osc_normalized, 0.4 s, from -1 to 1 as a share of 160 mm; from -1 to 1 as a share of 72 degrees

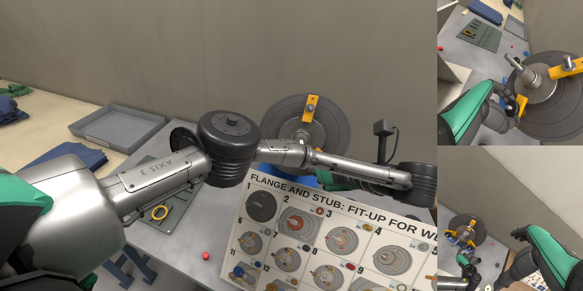R 473 -151 594, 0 0 -100, 100 0 0, 96, tips 15 -12 123, 21 106 124, 4 106 125, -13 107 122, -28 104 102. L 560 -71 179, 86 2 -50, 24 -89 39, 33, tips 16 -23 124, 24 -70 125, 6 -71 126, -10 -42 57, -22 -41 52. Base. Head 26 39. Camera 89 37 566, 68 33 -65, 43 -90 -1

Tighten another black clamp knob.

[0.000, 0.000, 0.000, 0.000, 0.000, 0.000, -1.00, 0.000, 0.000, 0.000, 0.000, 0.000, 0.000, 0.000, 0.000, 0.000, 0.000, 0.000, 0.000, 0.000, 0.000, 0.000, 0.001, 0.008, -0.005, -0.367, -0.002, 0.210, 0.20, -0.003, 0.070, 0.008, 0.007, -0.038, 0.003, -0.003, -0.042, 0.009, 0.000, 0.005, 0.010, 0.000, 0.000, 0.000, 0.000, 0.000, 0.000, 0.000, 0.000]
